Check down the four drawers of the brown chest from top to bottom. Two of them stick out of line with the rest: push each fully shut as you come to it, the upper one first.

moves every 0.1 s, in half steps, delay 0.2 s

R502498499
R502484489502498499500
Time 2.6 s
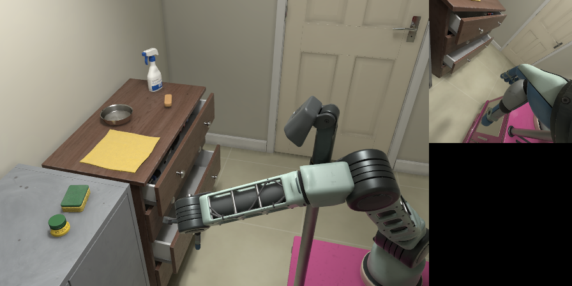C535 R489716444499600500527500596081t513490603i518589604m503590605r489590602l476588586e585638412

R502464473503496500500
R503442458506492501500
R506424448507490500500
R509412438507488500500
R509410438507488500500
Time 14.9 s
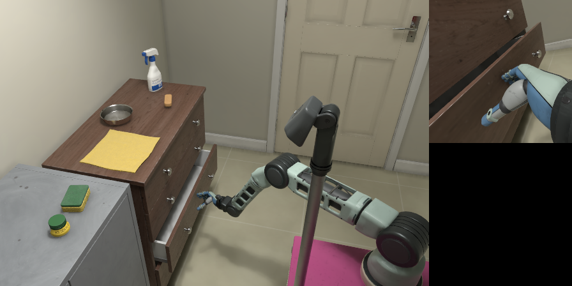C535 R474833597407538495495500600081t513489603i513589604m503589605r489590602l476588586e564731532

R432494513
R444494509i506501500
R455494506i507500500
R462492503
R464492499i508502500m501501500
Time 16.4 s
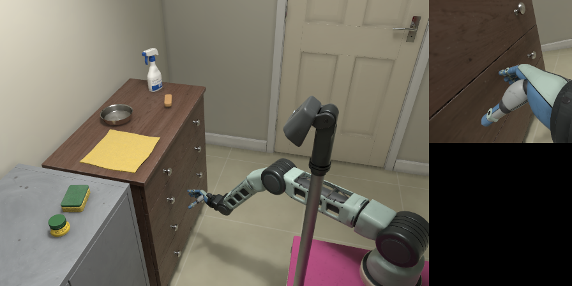C535 R468831598407537494494500600081t513489603i527593603m504590606r489590602l476588586e561736530

R576462481i495498501e522432513
R554468485
R527480490
hold
R502496499
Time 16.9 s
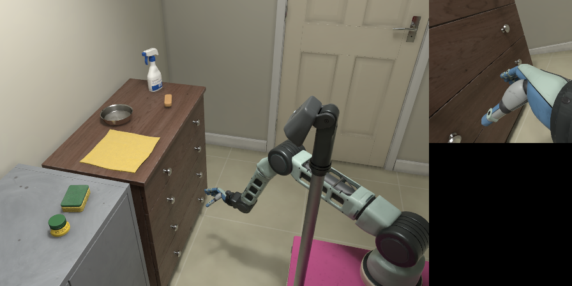C535 R488823592408537493493500600081t513490603i518590604m504589605r489590602l476588586e567716534

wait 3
R500498500
hold
R500496500
hold
hold
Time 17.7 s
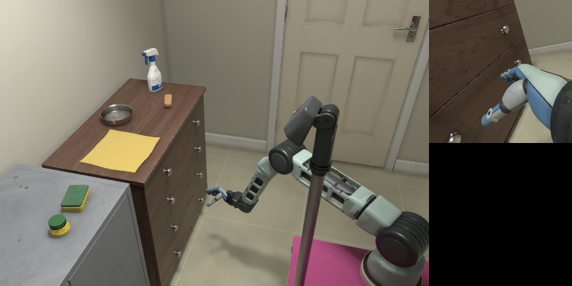C535 R488823592408537493493500600081t513490603i518590604m504590605r489590602l476588586e567715534

hold
hold
hold
hold
hold
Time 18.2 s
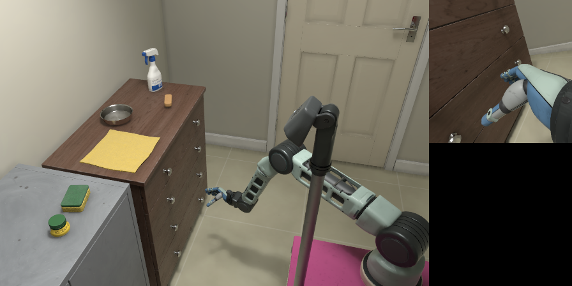C535 R488822592408537493493500600081t513490603i518590604m504590605r489590602l476588586e567715534

hold
hold
hold
hold
hold
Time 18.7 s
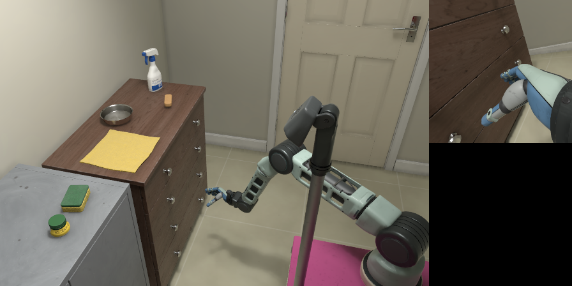C535 R488822592408537493493500600081t513490603i518590604m504590605r489590602l476588586e567715534

done
